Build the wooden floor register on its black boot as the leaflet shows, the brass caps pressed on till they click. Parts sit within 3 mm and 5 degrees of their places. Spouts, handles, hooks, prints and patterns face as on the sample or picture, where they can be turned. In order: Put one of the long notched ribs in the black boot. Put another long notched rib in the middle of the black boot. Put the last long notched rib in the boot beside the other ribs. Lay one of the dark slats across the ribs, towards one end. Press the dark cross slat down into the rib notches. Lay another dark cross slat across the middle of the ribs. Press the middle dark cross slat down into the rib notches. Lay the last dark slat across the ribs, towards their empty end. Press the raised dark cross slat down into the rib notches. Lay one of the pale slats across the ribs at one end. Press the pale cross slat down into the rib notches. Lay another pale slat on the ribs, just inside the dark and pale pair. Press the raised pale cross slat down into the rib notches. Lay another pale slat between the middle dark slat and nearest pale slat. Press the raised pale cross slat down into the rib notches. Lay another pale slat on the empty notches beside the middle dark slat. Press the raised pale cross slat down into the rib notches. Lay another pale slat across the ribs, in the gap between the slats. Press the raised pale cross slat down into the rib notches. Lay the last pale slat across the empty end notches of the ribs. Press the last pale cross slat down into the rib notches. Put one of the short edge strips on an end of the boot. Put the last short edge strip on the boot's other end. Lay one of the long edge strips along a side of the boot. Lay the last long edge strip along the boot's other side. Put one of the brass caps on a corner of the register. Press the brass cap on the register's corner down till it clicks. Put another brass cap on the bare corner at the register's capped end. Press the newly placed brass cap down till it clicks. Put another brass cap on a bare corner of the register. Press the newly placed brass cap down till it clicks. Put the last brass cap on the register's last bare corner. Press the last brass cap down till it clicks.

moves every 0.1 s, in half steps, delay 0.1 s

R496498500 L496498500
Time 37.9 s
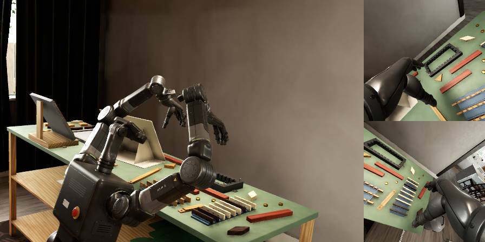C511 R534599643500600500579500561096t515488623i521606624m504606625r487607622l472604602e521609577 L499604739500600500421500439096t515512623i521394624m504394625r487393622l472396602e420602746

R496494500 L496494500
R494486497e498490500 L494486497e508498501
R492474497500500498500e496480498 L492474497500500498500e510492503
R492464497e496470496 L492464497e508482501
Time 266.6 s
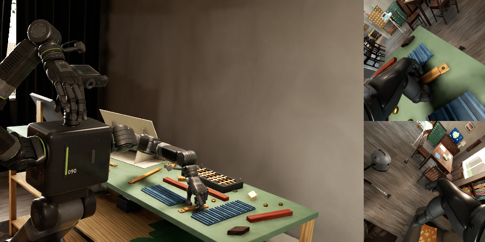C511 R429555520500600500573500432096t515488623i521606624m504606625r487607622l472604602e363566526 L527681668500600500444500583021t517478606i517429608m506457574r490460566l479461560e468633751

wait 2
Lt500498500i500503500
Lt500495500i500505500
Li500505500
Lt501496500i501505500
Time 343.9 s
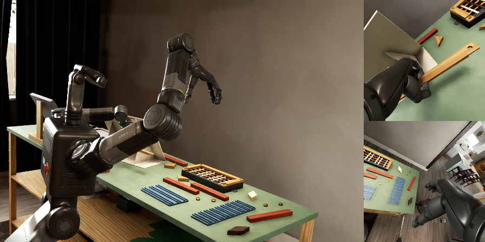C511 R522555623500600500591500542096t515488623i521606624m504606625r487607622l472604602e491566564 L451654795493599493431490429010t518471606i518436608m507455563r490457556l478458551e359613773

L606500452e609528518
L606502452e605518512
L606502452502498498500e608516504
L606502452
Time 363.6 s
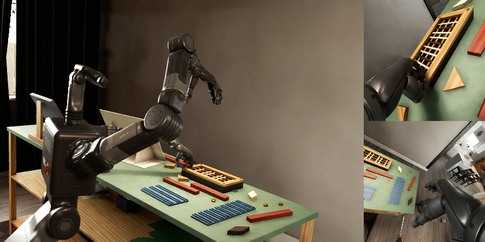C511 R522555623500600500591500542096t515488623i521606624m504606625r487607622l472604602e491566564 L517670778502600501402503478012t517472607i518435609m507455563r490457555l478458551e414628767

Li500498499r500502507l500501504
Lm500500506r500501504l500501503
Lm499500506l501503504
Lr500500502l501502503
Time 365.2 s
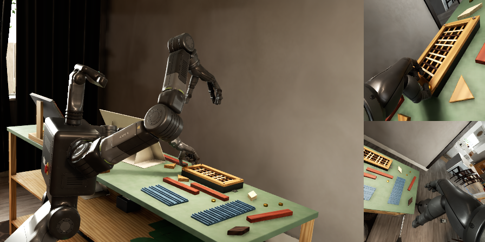C511 R522555623500600500591500542096t515488623i521606624m504606625r487607622l472604602e491566564 L523667779515599503404515478014t517473605i518432608m506456574r490459566l479461560e414628767

L498534500t500501502
L500538500
L502540502t501503504
L504542502t501503505
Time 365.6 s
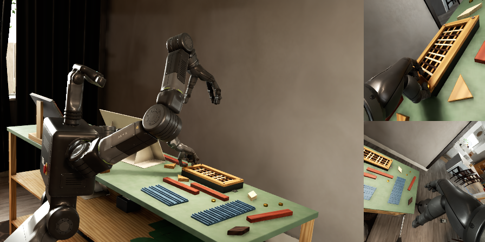C511 R521555622500600500591500542096t515488623i521606624m504606625r487607622l472604602e491566564 L522667779516599503404516478012t516472603i518432608m506456574r490459566l479461560e414629767

L504544502t501504506
hold
Lt502505507
hold
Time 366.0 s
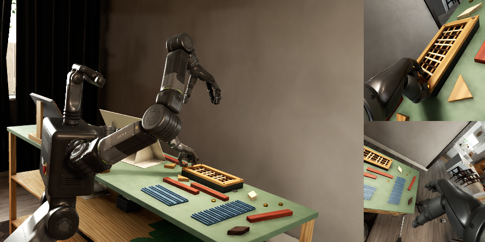C511 R521555622500600500591500542096t515488623i521606624m504606625r487607622l472604602e491567564 L522667779516599503404516478012t516472603i518432608m506456574r490459566l479461560e415629766

L502546502t502506507
L502542502
L502530502t503507507
L502514502
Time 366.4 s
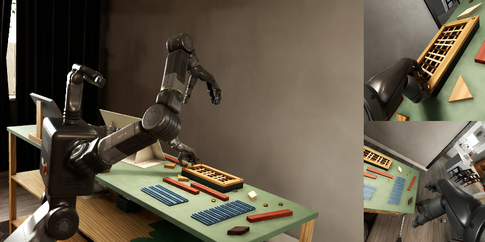C511 R521555622500600500591500542096t515488623i521606624m504606625r487607622l472604602e491567564 L522667779515599503404516478013t516473604i518432608m506456574r490459566l479461560e415629766

L500500502500500502500t503507508
L494490499500500502500
L486490496499500506500
L481494494499500510500
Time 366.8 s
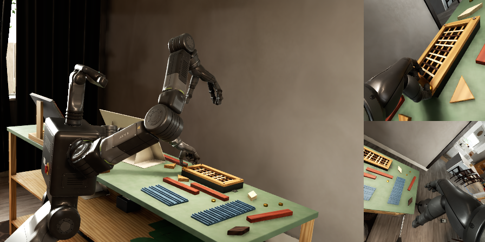C511 R523555623500600500591500542096t515488623i521606624m504606625r487607622l472604602e491566564 L522665779512599503403513478017t519477611i518432608m506456574r490459566l479461560e415627767

L479498494499500512500t500503500
L478500496497500512500t500501499
L482506496497500510500t499497496
L488510499499500508500t498495495
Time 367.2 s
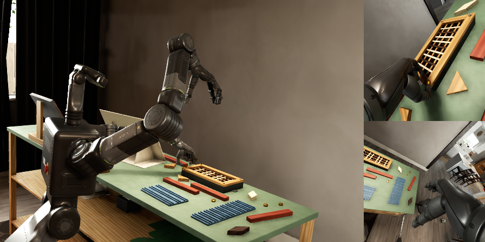C511 R522555623500600500591500542096t515488623i521606624m504606625r487607622l472604602e491566564 L518666778504600501403504478019t519478610i518432608m506456574r490459566l479461560e414626767

L492516497
L496516498
hold
L498502500
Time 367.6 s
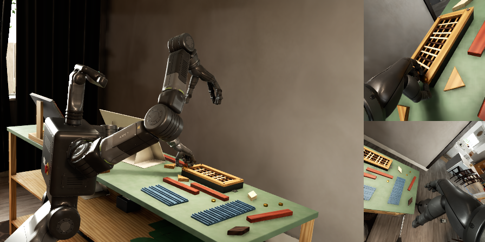C511 R522555623500600500591500542096t515488623i521606624m504606625r487607622l472604602e491566564 L517669778502600501402502478015t517474606i518432608m506456574r490459566l479461560e414627767

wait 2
Lt500498500i500503500
Lt500497500i500505500
Lt500497500
Lt500497500i500505500
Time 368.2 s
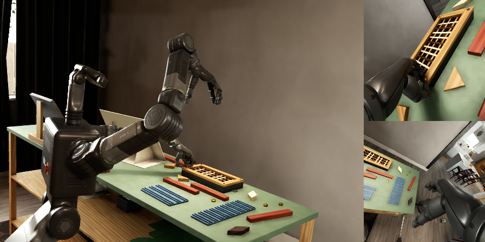C511 R522555623500600500591500542096t515488623i521606624m504606625r487607622l472604602e491566564 L517669778502600501402503478011t517472607i518436608m506456574r490459566l479461560e414627767

Lt500497500i500500499
Lt500497500i500499500
Lt500497500i500499500
Lt500501500i500501500
Lt500501499i500502499m500500499r500500499l500499499
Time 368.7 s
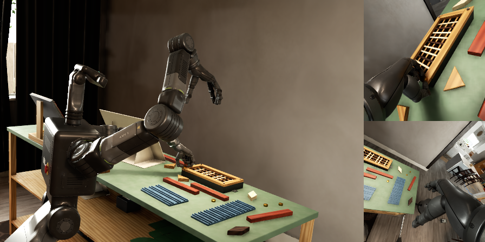C511 R522555623500600500591500542096t515488623i521606624m504606625r487607622l472604602e491566564 L517669778502600501402503478008t517469607i518436608m506456574r490459566l479461559e414627767

Li500503499m500500498r500500498l500499498
Lm500500497r500500497
Ll500500498
Lt500499500
Lt501499500m500500499
L498496500
L498494500
L498492500
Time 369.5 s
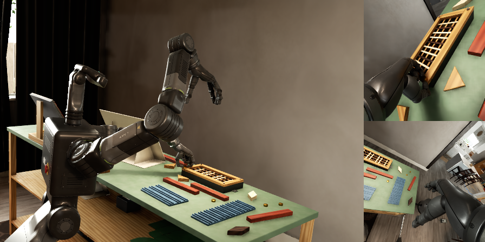C511 R522555623500600500591500542096t515488623i521606624m504606625r487607622l472604602e491566564 L517669778502600501402502478008t517469606i518437608m506456570r490459563l478461557e414627767

Lt500499500
hold
hold
L498498498i500502500
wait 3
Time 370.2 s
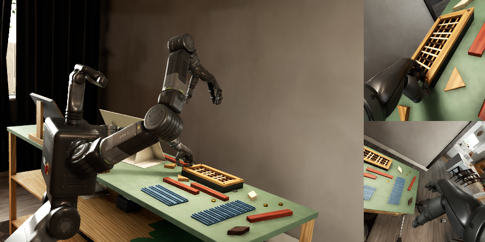C511 R522555623500600500591500542096t515488623i521606624m504606625r487607622l472604602e491566564 L517668778502600501402503478006t518468606i518438608m506456570r490459563l478461557e414627767

L498490500
L498480500t500502500i500499500m500500501r500500501
L498464500t499505500i499495499m500500502r500500502l501500502
L498452498t499508502i499492500m500501503
L498450498t499506501m500500502r500500502
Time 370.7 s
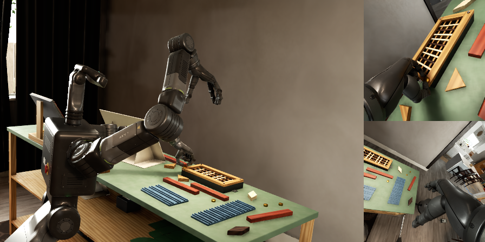C511 R522555623500600500591500542096t515488623i521606624m504606625r487607622l472604602e491566564 L517665778502600501402502478009t518470606i518436608m506457571r490459564l478461557e414626767

L498456498t500504500m500500502r500500502l500500501e506478503
L498472500t500501499e502482502
hold
hold
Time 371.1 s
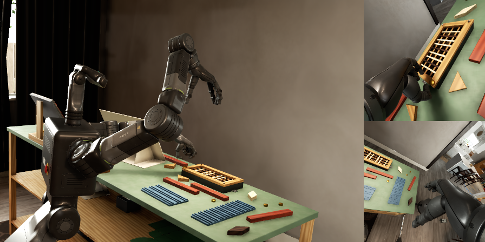C511 R522555623500600500591500542096t515488623i521606624m504606625r487607622l472604602e491566564 L517657778502600501402503478018t517476607i517430608m506457574r490459566l479461559e415622768

hold
hold
hold
B500500496
B500500485
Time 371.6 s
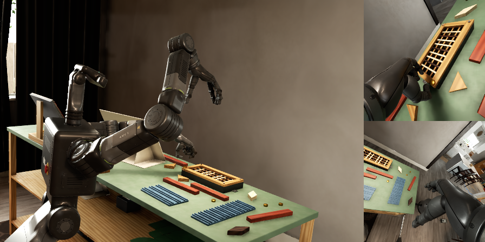C511 R522555623500600500591500542096t515488623i521606624m504606625r487607622l472604602e491566564 L517657778502600501402503478018t517476606i517430608m506457574r490459566l479461559e415621768

B501500469
B501500453
B501500440
B501500432
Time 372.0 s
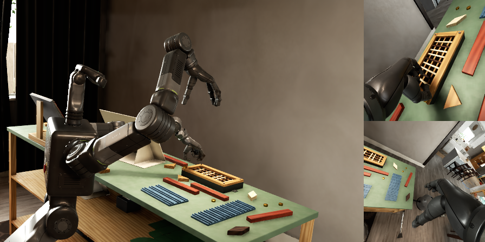C511 R519555608500600500595500531096t515488623i521606624m504606625r487607622l472604602e481566553 L533657763503600500401503490018t517476606i517430608m506457574r490459566l479461559e430621765

B501500426
B501500425
B501500429
B501500438
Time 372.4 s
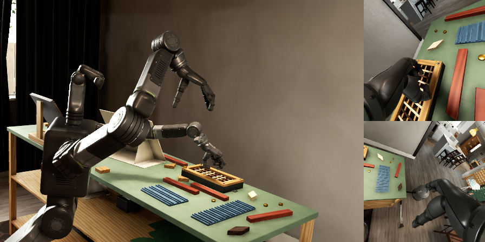C511 R510555584500600500599500511096t515488623i521606624m504606625r487607622l472604602e461566538 L556657732503600500401502511018t517476606i517430608m506457574r490459566l479461559e456621756

B501500448
B501500463
B501500479
hold
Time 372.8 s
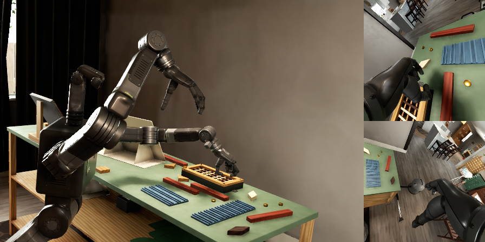C511 R504555571500600500600500499096t515488623i521606624m504606625r487607622l472604602e451566532 L565657714502600500402502522018t517476606i517430608m506457574r490459566l479461559e468621749

hold
hold
hold
hold
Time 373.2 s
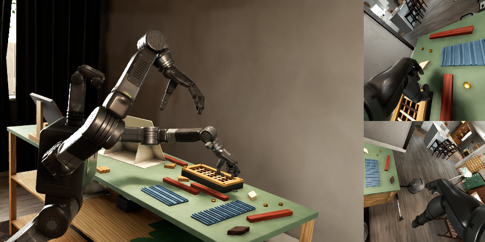C511 R503555571500600500600500499096t515488623i521606624m504606625r487607622l472604602e450566531 L566657713503600500403503522018t517476606i517430608m506457574r490459566l479461559e469621748

hold
L491498491500504500500
L482498480500510500500
L469498468500518500500
L463496458500524500500
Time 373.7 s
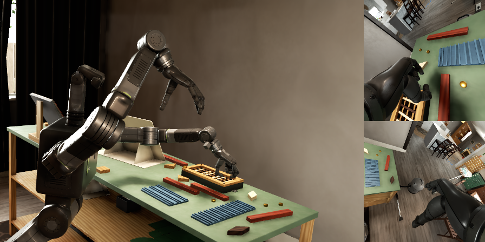C511 R504555571500600500600500499096t515488623i521606624m504606625r487607622l472604602e450566531 L563657710502600500404502529018t517476606i517430608m506457574r490459566l479461559e468622749

L454496446500528500500
L448502440500532500500
L450522444500530500500
L459540453498524502500
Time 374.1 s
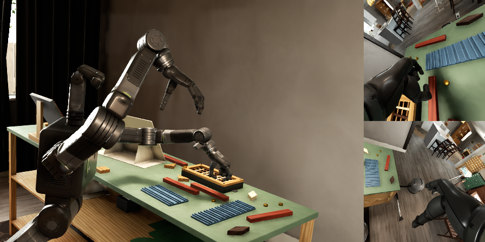C511 R503555571500600500600500499096t515488623i521606624m504606625r487607622l472604602e450566531 L554658700503600500411503546018t517476606i517430608m506457574r490459566l479461559e466623751

L475554473498516502500
L489558489
L496546498
L498530500
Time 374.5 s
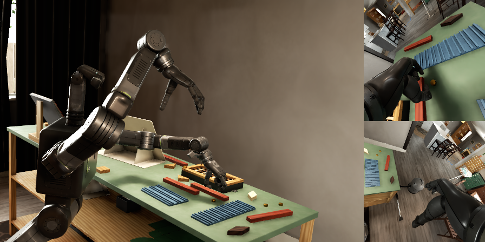C511 R504555571500600500600500499096t515488623i521606624m504606625r487607622l472604602e450566531 L550670695502600499416502554018t517476606i517430608m506457574r490459566l479461559e464630751

L498512500
L498508500
hold
L500500500
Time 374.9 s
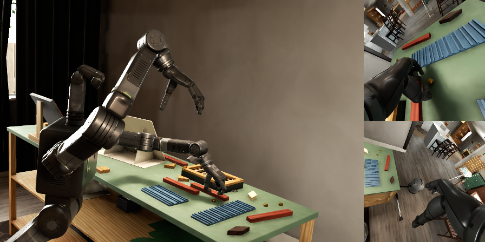C511 R503555571500600500600500499096t515488623i521606624m504606625r487607622l472604602e450566531 L550672695502600499416502554018t517476606i517430608m506457574r490459566l479461559e464631751

hold
L498498500
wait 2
L498510500
L498522500e498502500
L496532500
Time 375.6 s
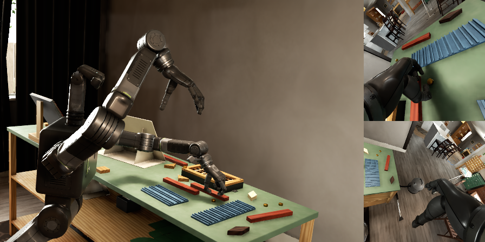C511 R503555571500600500600500499096t515488623i521606624m504606625r487607622l472604602e450566531 L550674695502600498416503554018t517476606i517430608m506457574r490459566l479461559e464631751

L498530500
L498530500
L498522500
L498512500
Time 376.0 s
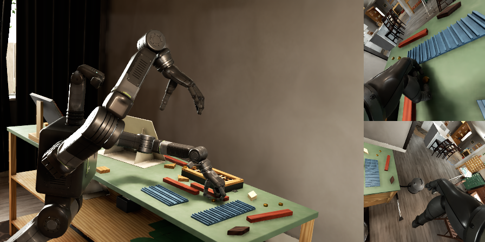C511 R503555571500600500600500499096t515488623i521606624m504606625r487607622l472604602e449566531 L550680695502600498416502554018t517476606i517430608m506457574r490459566l479461559e463633751

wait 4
L498500500
hold
hold
Lt501495500i501505500
hold
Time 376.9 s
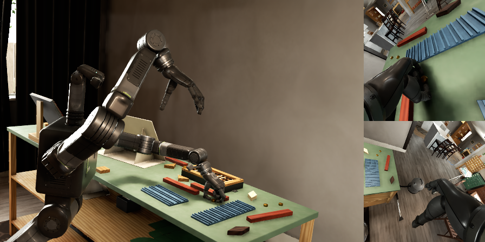C511 R503555571500600500600500499096t515488623i521606624m504606625r487607622l472604602e450566531 L550681695502600498416503554017t517476606i517431608m506457574r490459566l479461559e463634750

Li501505500
Li500505500
Li500505500
Lt500498500i500505500
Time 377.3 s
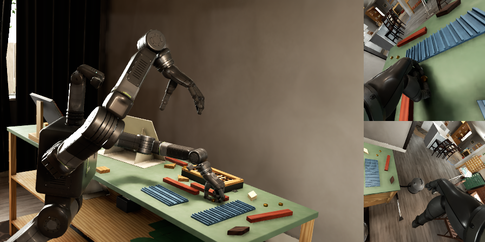C511 R504555571500600500600500499096t515488623i521606624m504606625r487607622l472604602e450566531 L550681695502600498416502554009t518471606i518437608m506457574r490459566l479461559e463634750

Lt500497500i501505500
L498500502t500499499i500502499
Lt500495498i501505497m500500498r500500497l500500498
Lt501490496i502509495m500500497l501500497
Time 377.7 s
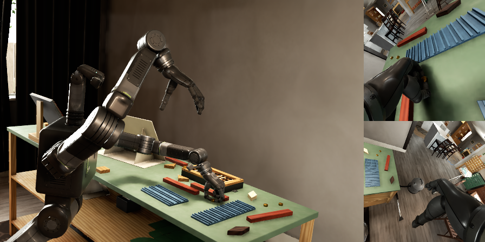C511 R503555571500600500600500499096t515488623i521606624m504606625r487607622l472604602e450566531 L550682695502600498416502554007t518470606i518439607m506457573r490459566l479461559e463634750

Lt501490496i502510495m500500497r500500497
Lt501489495i502512494m500500497r500500497l501499497
Lm500500497r500500497
Li502512494m500500497l500500498
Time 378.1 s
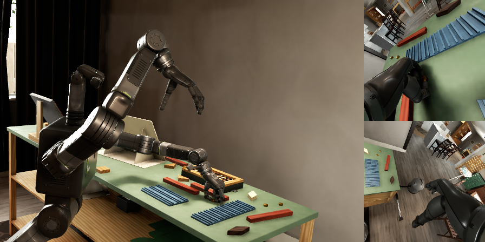C511 R503555571500600500600500499096t515488623i521606624m504606625r487607622l472604602e450566531 L550682695502600498416503554006t518469606i518439608m506457570r490460562l479460556e463634751

Lm500500497r500500497l500500498
L498494500
L498482500m500500497r500499497l500499498
L500468500
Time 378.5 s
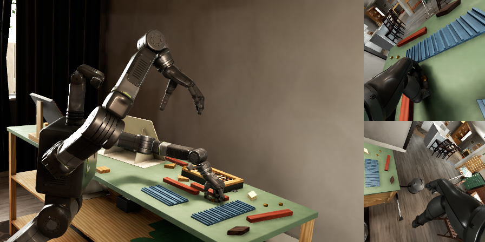C511 R504555571500600500600500499096t515488623i521606624m504606625r487607622l472604602e450566531 L550681695502600499416502554006t519468606i518439608m506457566r490459559l479460553e463633751

L500458500
L498446500m500499498r500499498l500499499
L498432500
L497420512500496500500
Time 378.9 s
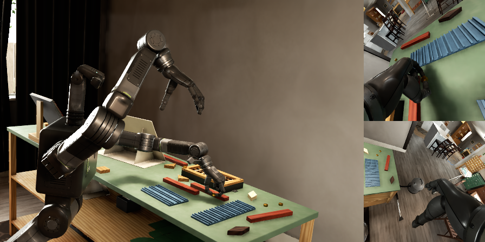C511 R503555571500600500600500499096t515488623i521606624m504606625r487607622l472604602e449566531 L550672695502600498416503554006t519468606i518439608m506456564r490458557l478459552e464631751

L496418534502488500500t499490495m500499499r499499499
L493432562500478500500
L488464585500470500500e465476540
L487488599500464500500e457484543
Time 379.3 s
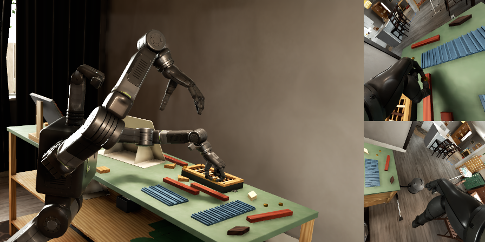C511 R503555571500600500600500499096t515488623i521606624m504606625r487607622l472604602e450566531 L549658706502600499409503542007t518468606i518439608m506455563r489457556l478458551e460624757

L488498603500462500500e455490539
L490498604500462500500e456494533
L488498603500462500500e460490530
L488498601502464500500
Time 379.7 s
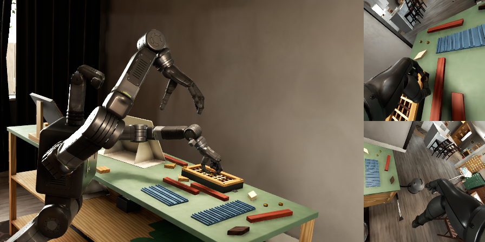C511 R503555571500600500600500499096t515488623i521606624m504606625r487607622l472604602e450566531 L547658727502600499401502516007t518468606i518439608m506455563r489457556l478458551e452622764

L489498599502464500500
L488498601500464500500
L487496601500464500500
L487496601502462500500
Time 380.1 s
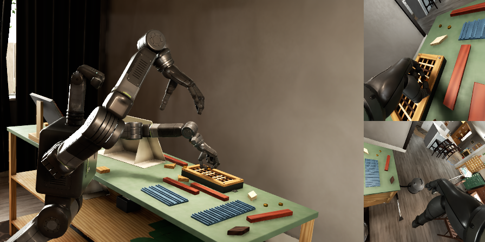C511 R504555571500600500600500499096t515488623i521606624m504606625r487607622l472604602e450566531 L545658748502600500400502491007t518468606i518439608m506455563r489457556l478458551e445620768

L487498599502462500500
L489498599500464500500
L488498601500464500500
L488496601500462500500
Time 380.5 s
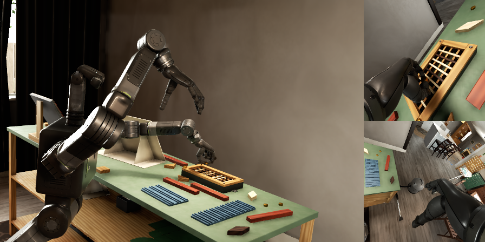C511 R503555571500600500600500499096t515488623i521606624m504606625r487607622l472604602e450566531 L543658767502600501405502468007t518468606i518439608m506455563r489457556l478458551e442620770

L489496599502462500500i503513493e498490502
L489498599502464498500e500490502
L489500595502464498500
L489512583502468500500
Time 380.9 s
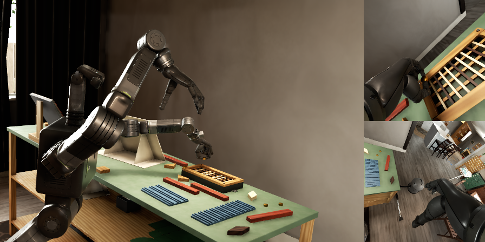C511 R503555572500600500600500499096t515488623i521606624m504606625r487607622l472604602e450566531 L541658787502600501417502445007t518468606i520439608m506455563r489457556l478458551e441618770

L493526562500476500500
L494536538500486500500
L496532516
L498520502
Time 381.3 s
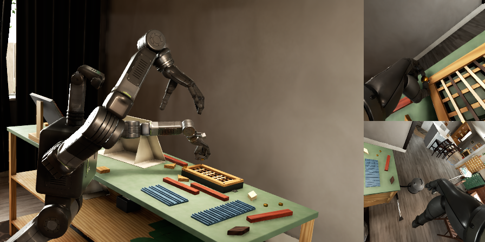C511 R504555572500600500600500499096t515488623i521606624m504606625r487607622l472604602e450567531 L540664799501600501426502432007t518468606i520439608m506455563r489457556l478458551e443620770

L498508498
L498502498
hold
L498498498
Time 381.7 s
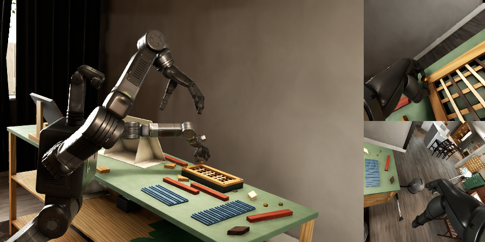C511 R503555572500600500600500499096t515488623i521606624m504606625r487607622l472604602e450567531 L540667799501600501426502433007t518468606i520439608m506455563r489457556l478458551e443621769

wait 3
Lt501490495
hold
L498494496
hold
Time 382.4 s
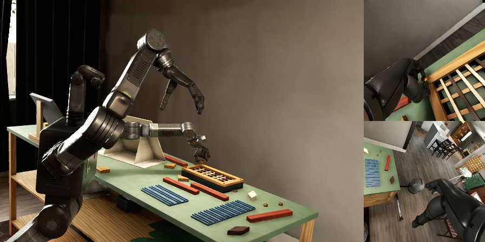C511 R503555572500600500600500499096t515488623i521606624m504606625r487607622l472604602e450567531 L540667799501600501426502433007t518468606i520439608m506455563r489457556l478458551e443621769

hold
hold
L498498498
L498502498
L498506498
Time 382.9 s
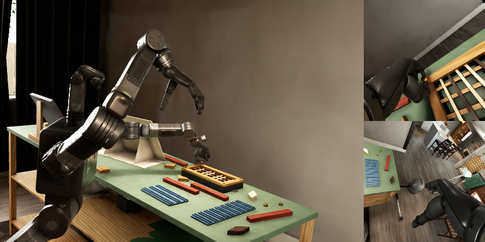C511 R503555572500600500600500499096t515488623i521606624m504606625r487607622l472604602e450567531 L540667799502600501426502433007t518468606i520439608m506455563r489457556l478458551e443621769

L498506498
L498504498
L498502498
L498502498
